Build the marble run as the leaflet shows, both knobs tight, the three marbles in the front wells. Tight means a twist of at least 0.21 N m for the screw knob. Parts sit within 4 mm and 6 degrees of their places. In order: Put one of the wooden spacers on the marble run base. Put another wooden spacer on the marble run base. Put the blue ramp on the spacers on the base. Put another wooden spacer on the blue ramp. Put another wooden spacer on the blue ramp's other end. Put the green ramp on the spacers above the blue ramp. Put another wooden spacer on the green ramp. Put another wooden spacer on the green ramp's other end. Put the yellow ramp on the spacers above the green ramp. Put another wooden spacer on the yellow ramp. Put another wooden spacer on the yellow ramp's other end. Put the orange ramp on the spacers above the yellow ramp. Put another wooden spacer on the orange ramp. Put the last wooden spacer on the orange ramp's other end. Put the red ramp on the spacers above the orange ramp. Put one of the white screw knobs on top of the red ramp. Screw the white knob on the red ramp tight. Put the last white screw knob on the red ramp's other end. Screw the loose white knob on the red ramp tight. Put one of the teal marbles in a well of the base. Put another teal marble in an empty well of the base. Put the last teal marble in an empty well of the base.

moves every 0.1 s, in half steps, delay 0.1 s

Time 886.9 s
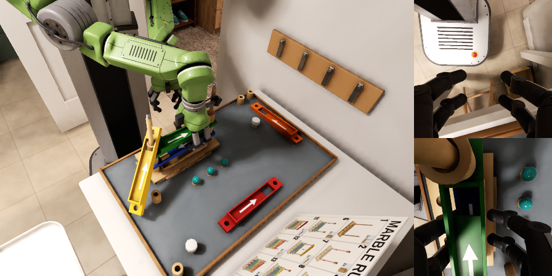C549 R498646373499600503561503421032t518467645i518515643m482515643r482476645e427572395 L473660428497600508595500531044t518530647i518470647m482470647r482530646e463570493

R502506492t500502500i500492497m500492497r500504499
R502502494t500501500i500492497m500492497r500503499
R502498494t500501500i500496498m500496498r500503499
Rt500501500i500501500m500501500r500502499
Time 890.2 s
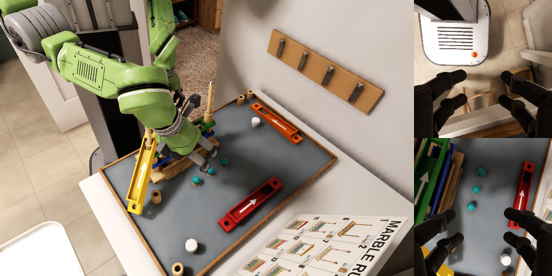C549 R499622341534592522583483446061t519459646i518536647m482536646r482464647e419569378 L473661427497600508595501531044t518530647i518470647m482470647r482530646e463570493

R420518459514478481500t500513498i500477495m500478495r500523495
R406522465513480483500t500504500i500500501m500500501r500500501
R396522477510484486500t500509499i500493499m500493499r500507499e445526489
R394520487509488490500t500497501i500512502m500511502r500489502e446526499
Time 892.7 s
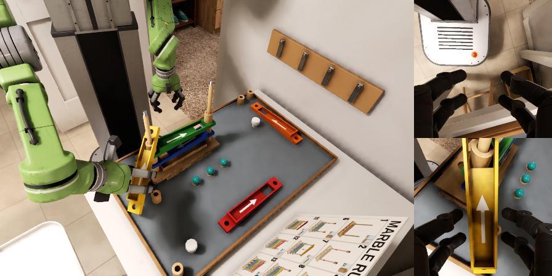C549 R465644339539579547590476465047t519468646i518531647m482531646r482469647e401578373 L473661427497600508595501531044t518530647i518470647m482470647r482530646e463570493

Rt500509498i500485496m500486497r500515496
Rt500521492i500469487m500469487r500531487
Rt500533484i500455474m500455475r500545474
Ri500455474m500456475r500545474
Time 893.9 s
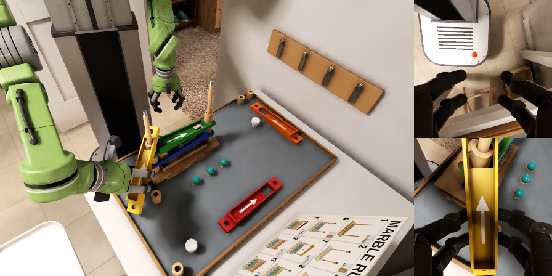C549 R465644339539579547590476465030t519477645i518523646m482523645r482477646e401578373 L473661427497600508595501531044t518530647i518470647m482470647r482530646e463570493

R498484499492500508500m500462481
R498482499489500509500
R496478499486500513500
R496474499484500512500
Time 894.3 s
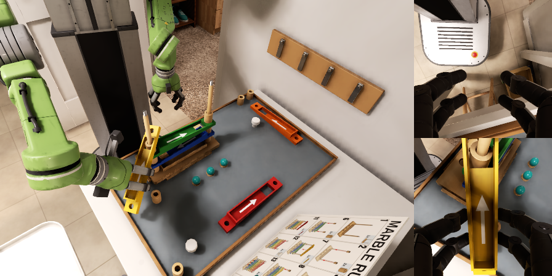C549 R464641338534584541592479466030t519477645i518523646m482523645r482477646e401579376 L473661427497600508595501531044t518530647i518470647m482470647r482530646e463570493

R496474499484500514500
R498472499484500514500
R500468500484500514500
R498468501484500514500
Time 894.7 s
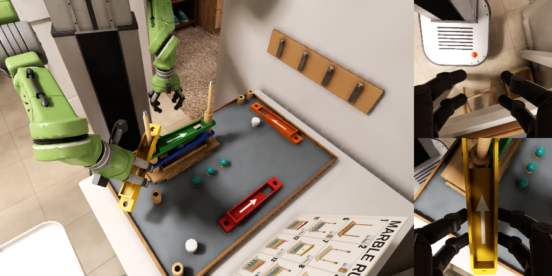C549 R464636337525592530594485468030t519477645i518523646m482523645r482477646e401579380 L473661427497600508595501531044t518530647i518470647m482470647r482530646e463570493

R498464501484500514500
R499460502484500514500
R499458502484500514500
R499456502484500514500
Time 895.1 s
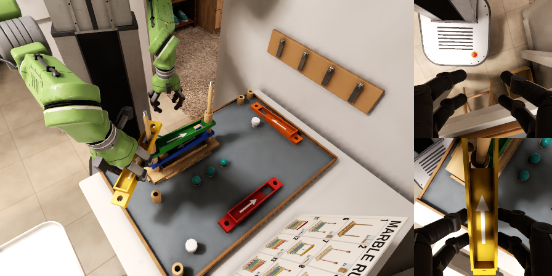C549 R463628337515597518595491470030t519477645i518523646m482523645r482477646e403578383 L473661427497600508595501531044t518530647i518470647m482470647r482530646e463570493

R499456502486500513500
R499462502489500511500
R499476502
hold
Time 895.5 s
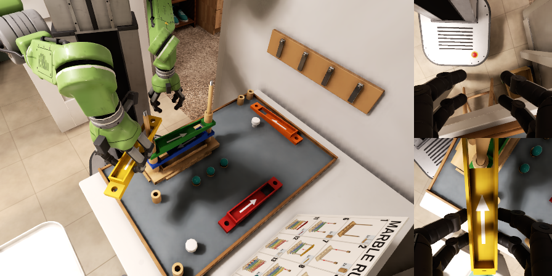C549 R463619337506600507595496470030t519477645i518523646m482523645r482477646e405575384 L473661427497600508595501531044t518530647i518470647m482470647r482530646e463570493

hold
hold
R499476502499500502500e504496499
R499452502497500503500
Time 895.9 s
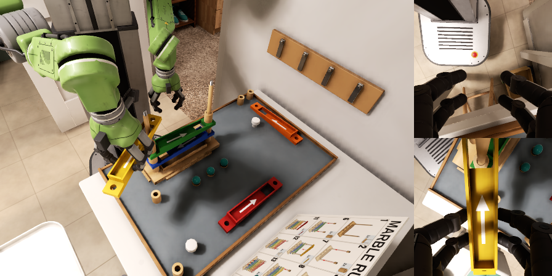C549 R463618337505600507595497470030t519477645i518523646m482523645r482477646e406574384 L473661427497600508595501531044t518530647i518470647m482470647r482530646e463570493

R502436501495500503500
R499428502495500505500e509450498 Le500502500
R499424502496500505500e508436500 Le500504500
R501428504496496505500
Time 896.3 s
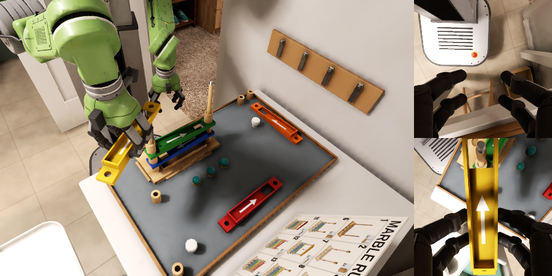C549 R463604337502600503595499470030t519477645i518523646m482523645r482477646e408568384 L473661427497600508595501531044t518530647i518470647m482470647r482530646e463570493

R506446510497482503500
R512464518498466501500
R518482526500452500500
R522494533500442500500
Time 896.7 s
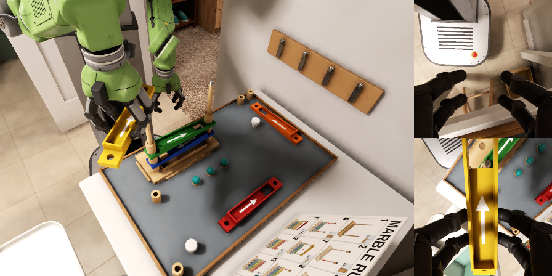C549 R465594339500600501599500488030t519477645i518523646m482523645r482477646e409559384 L473661427497600508595501531044t518530647i518470647m482470647r482530646e463571493

R524498534500438500500
R524498534500438500500
R522500533500438500500
R522500533500438500500
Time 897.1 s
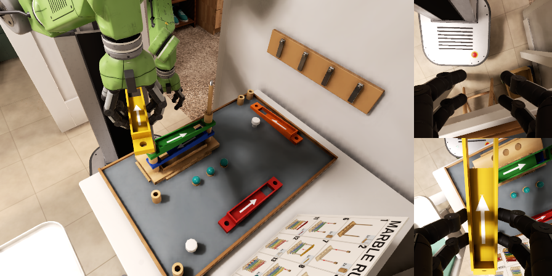C549 R471593347499600501594500533030t519477645i518523646m482523645r482477646e412558387 L473661427497600508595501531044t518530647i518470647m482470647r482530646e463571493

R524500534500438500500
R522500533500438500500
R522498533501438498500
R524498534501438498500
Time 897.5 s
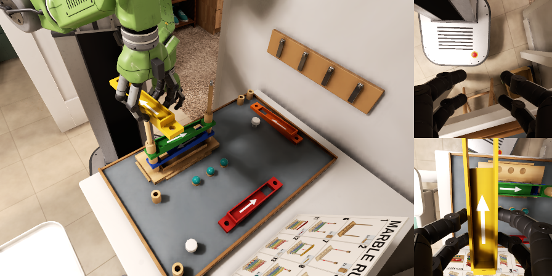C549 R476594354499600500569501573030t519477645i518523646m482523645r482477646e414558389 L473661427497600508595501531044t518530647i518470647m482470647r482530646e463571493

R522498533500438500500
R522498533500438500500
R522498533500438500500
R522500533500438500500
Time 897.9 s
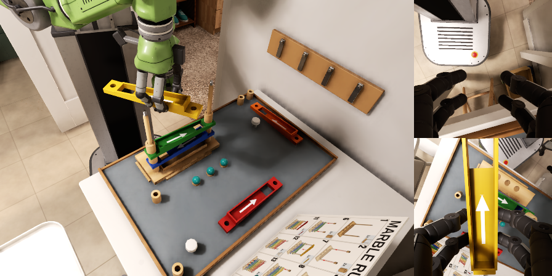C549 R482594361499600500528500596030t519477645i518523646m482523645r482477646e417558392 L473661427497600508595501531044t518530647i518470647m482470647r482530646e463571493

R522498533501438498500
R522500533501438498500
R522498533500438500500
R522498533500438500500
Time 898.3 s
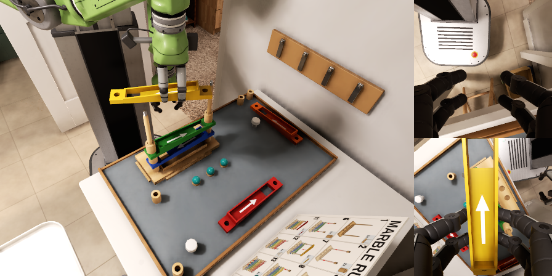C549 R487594368499600499482500598030t519477645i518523646m482523645r482477646e420559394 L473661427497600508595501531044t518530647i518470647m482470647r482530646e463571493

R522500533501442498500
R522504533501446498500
R520512531500462500500
R519516528500480500500
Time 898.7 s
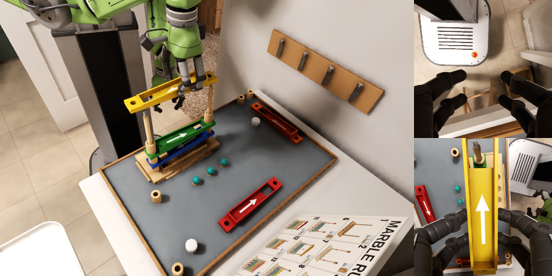C549 R492595375500600499443500582030t519477645i518523646m482523645r482477646e423560397 L473661427497600508595501531044t518530647i518470647m482470647r482530646e463571493

R510512517
R500502506501498498500
Re488460505
R496498499
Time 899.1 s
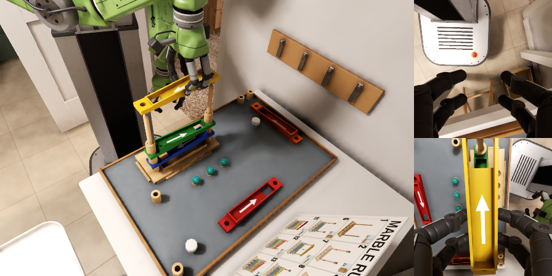C549 R494597378500600499438500579030t519477645i518523646m482523645r482477646e425562398 L473661428497600508595501531044t518530647i518470647m482470647r482530646e463571493

hold
R501502498
R501504496501500502500
R499506498
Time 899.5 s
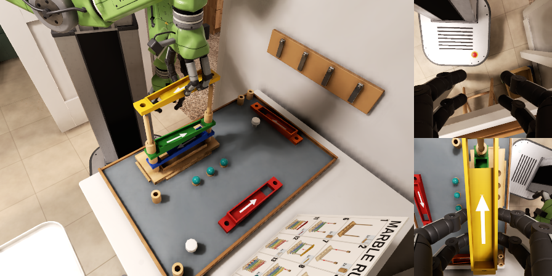C549 R495597378500600499438500579030t519477645i518523646m482523645r482477646e425562398 L473661427497600508595501531044t518530647i518470647m482470647r482530646e463571493

R498508499
R498510499e498504501
R498510499e497502503
R496510501e497504503
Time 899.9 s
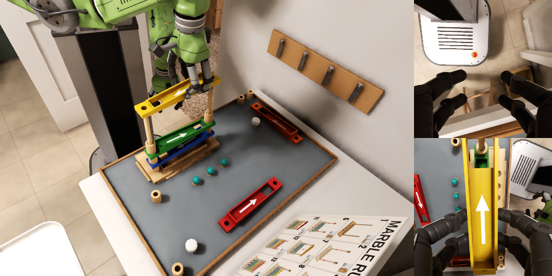C549 R495599377499600500438499579030t519477645i518523646m482523645r482477646e426562397 L473661427497600508595501531044t518530647i518470647m482470647r482530646e463570493

R496506501e498504501
Re499500502
hold
hold
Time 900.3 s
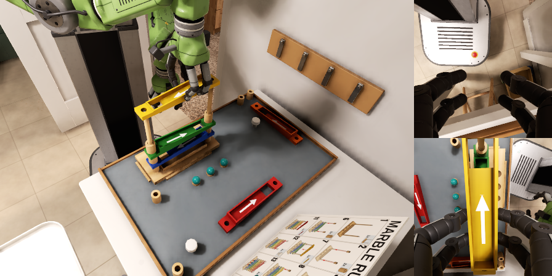C549 R495600378499600500438499579030t519477645i518523646m482523645r482477646e425562398 L473661427497600508595501531044t518530647i518470647m482470647r482530646e463570493

R498518501
R498538501e495516505
R498558499e487522503
R498574499
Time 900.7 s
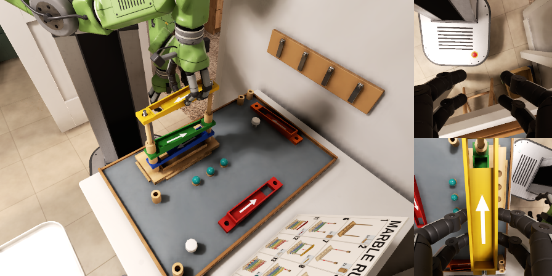C549 R495606378498600500438499579030t519477645i518523646m482523645r482477646e425564398 L473661428497600508595501531044t518530647i518470647m482470647r482530646e463570493

R498582499
R498580499
R498566499
R498548499t500520493i500470487m500470487r500530487
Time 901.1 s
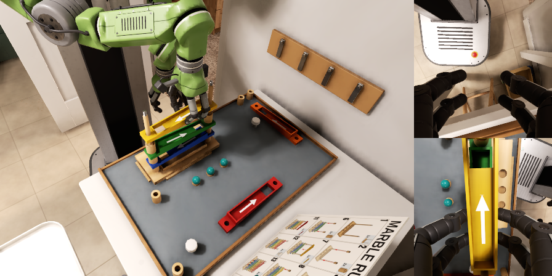C549 R495624378498600500438499579030t519477645i518523646m482523645r482477646e423571398 L473661427497600508595501531044t518530647i518470647m482470647r482530646e463571493

R498524501t500507498i500489497m500489497r500511497
Rt500499500i500500501m500501500r500500501
Rt500499500i500501500m500501500r500499500
Rt500499500i500501500m500501500r500499500
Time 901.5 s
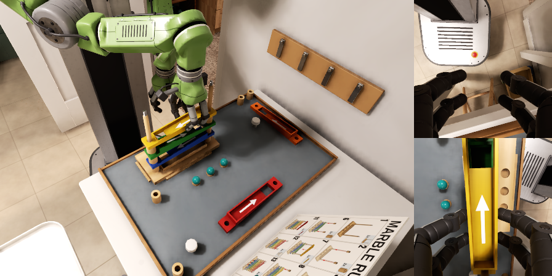C549 R495628378499600500438499579034t519475646i518525647m482525646r482475646e422573399 L473661428497600508595501531044t518530647i518470647m482470647r482530646e463571493

R498502499t500498500i500501500m500501500r500498500
Rt500496500i500503500m500503500r500497500
Rm500503500
Rt500499500i500503500r500497500
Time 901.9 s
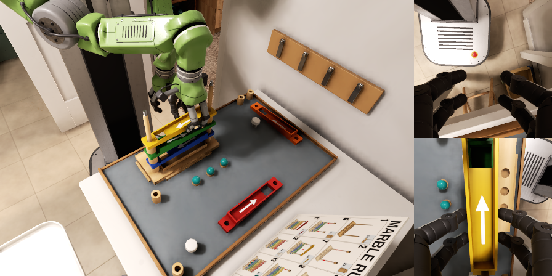C549 R495628378499600500438499579039t519472646i518527647m482527646r482473646e422573399 L473661427497600508595501531044t518530647i518470647m482470647r482530646e463571493

Rt500499500i500503500m500502500
Rm500502500r500498500
hold
Rt500499501
Rr500499500
hold
R496494499
R497474497501502498500
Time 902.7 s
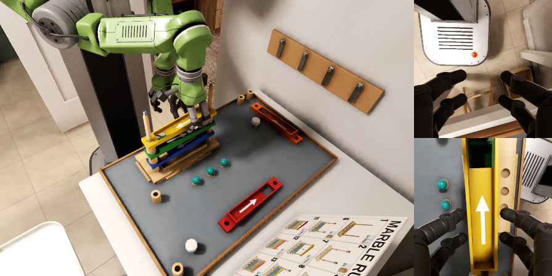C549 R495628378499600500438499579045t519470647i518530647m482530646r482470646e422573399 L473661427497600508595501531044t518530647i518470647m482470647r482530646e463571493

R497456487501504496500t500502500i500498500m500498500r500502500
R496462453505512491500t500504499i500495499m500496499r500505499
R494478419510522486500t500510498i500486497m500487498r500514497
R491490398512528480500t500502500i500498500m500498500r500502500
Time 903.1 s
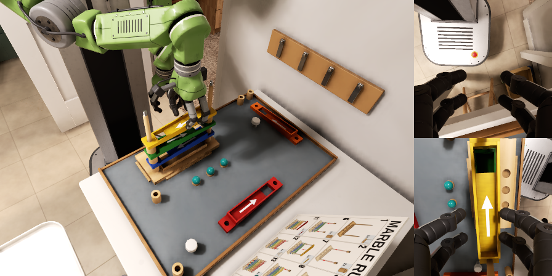C549 R495622373502600501442500581042t519471647i518529646m482529646r482471646e421571396 L473661428497600508595501531044t518530647i518470647m482470647r482530646e463571493

R491496392510528478500t500498501i500503501m500502501r500497501
R487504392510528480500r500494502
R481514399508528479500
R464534415506526479500
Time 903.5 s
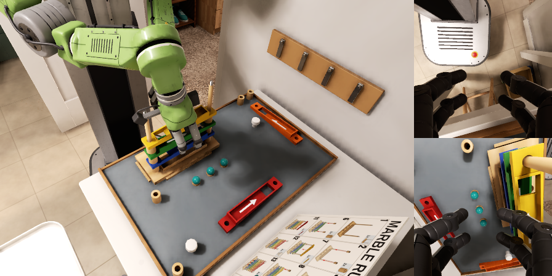C549 R493621350517598508460499592038t519473647i518527646m482527646r482473646e418571386 L473661427497600508595501531044t518530647i518470647m482470647r482530646e463571493

R446554435503522480500
R432568460503520482500
R426574481502518484500
R431574495502516486500
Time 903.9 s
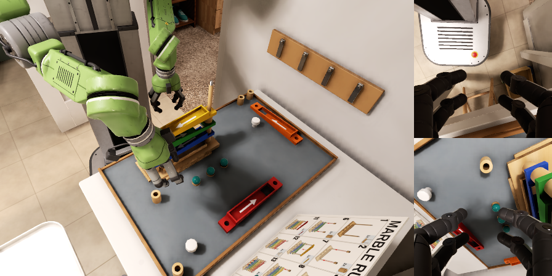C549 R484631335533594508476499597040t519472647i518528646m482527646r482472647e407577383 L473661427497600508595501531044t518530647i518470647m482470647r482530646e463571493

R445570503499512487500
R473560507498508491500
R498548506
R508526502500502500500
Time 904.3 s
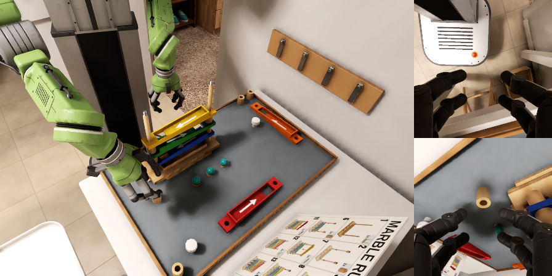C549 R473646335542591506485500599040t519472647i518528646m482528646r482472647e397584389 L473661427497600508595501531044t518530647i518470647m482470647r482530646e463571493

R504508501
R499500502
hold
hold
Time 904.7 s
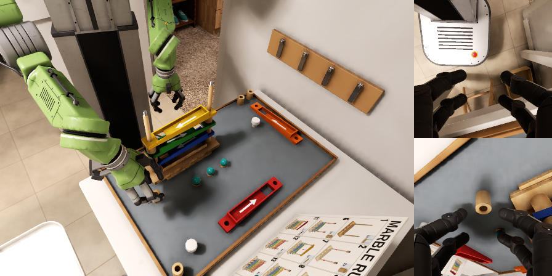C549 R474650335542591506486500599040t519472647i518528646m482528646r482472647e397584389 L473661427497600508595501531044t518530647i518470647m482470647r482530646e463571493

hold
R512514503
R521530506
R517536505
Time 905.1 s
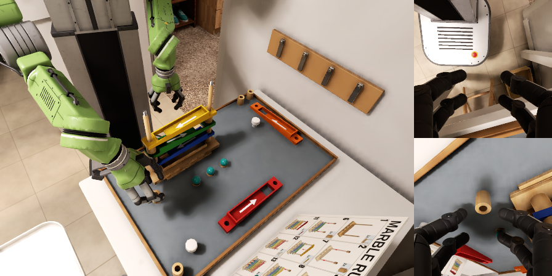C549 R475651336542591506486500599040t519472647i518528646m482528646r482472647e398584389 L473661427497600508595501531044t518530647i518470647m482470647r482530646e463571493

R508534502
R502520501
hold
R498498501
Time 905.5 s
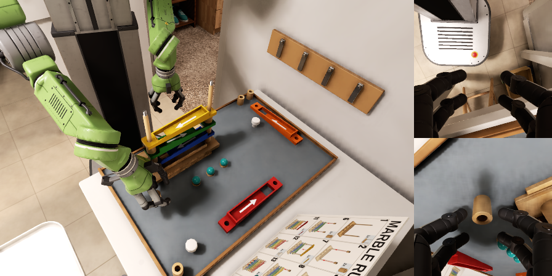C549 R478658336542591506486500599040t519472647i518528646m482528646r482472647e400584387 L473661427497600508595501531044t518530647i518470647m482470647r482530646e463571493

Rt500503500i500497500m500498500r500503500
Rt500509500i500492500m500492500r500509500
Rt500513500i500488500m500489500r500512500
Rt500506500i500489500m500489500r500510500
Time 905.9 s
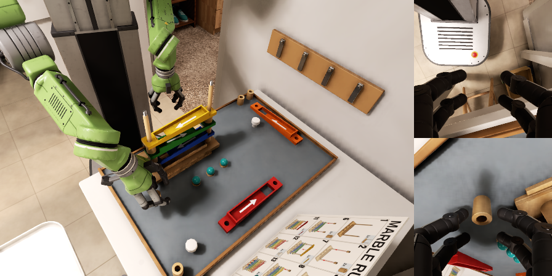C549 R477658336542591506486500599034t519476647i518525647m482525646r482475647e400584387 L473661427497600508595501531044t518530647i518470647m482470647r482530646e463571493

Rt500505500i500495500m500496500
Ri500499499r500501499
Rt499507498i500495498m500496499r500505498
Rt499508497i500490497m500492497r500508497
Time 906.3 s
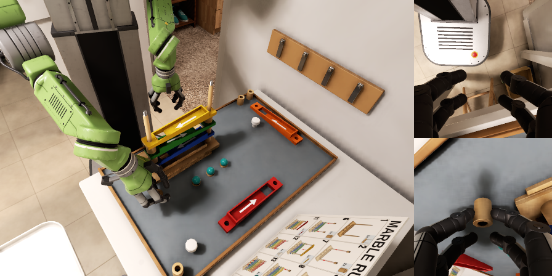C549 R477658336542591506486500599019t519483647i518518647m482517646r482484647e400584387 L473661427497600508595501531044t518530647i518470647m482470647r482530646e463571493

Ri500490497r500508497
Rt500507498i500489497m500494498r500507498
hold
Ri500490497m500499500r500501500
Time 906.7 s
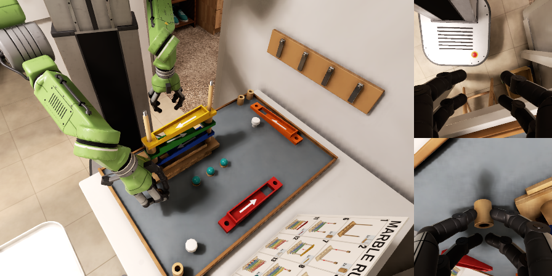C549 R477658336542591506486500599015t518486646i518517646m482510644r482492644e400584387 L473661427497600508595501531044t518530647i518470647m482470647r482530646e463571493

Rt500505498i500492498m500501501r500499501
Rt500504499i500495499r500498501
Rt500501499i500498499r500499500
Rt500499500i500500499m500500499r500500499
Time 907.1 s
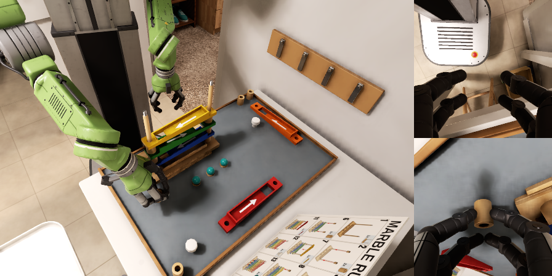C549 R477658336542591506486500599015t518486647i518517647m482509644r482493644e400584387 L473661427497600508595501531044t518530647i518470647m482470647r482530646e463571493

Rt500499500i500501500m500501500r500500499
Rt500498500i500502500m500502500r500498500
Rt500498500i500502500m500503500r500497500
Rt500494500i500505500m500507500r500492501
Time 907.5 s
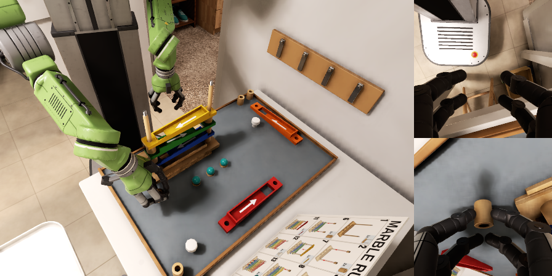C549 R477658336542591506486500599019t518484647i518518647m482510644r482492643e400584387 L473661427497600508595501531044t518530647i518470647m482470647r482530646e463571493

Rt500490500i500510500m500514502r500485502
Rt500490500m500514502r500484503
Ri500505500m500511502r500488502
Rr500493501
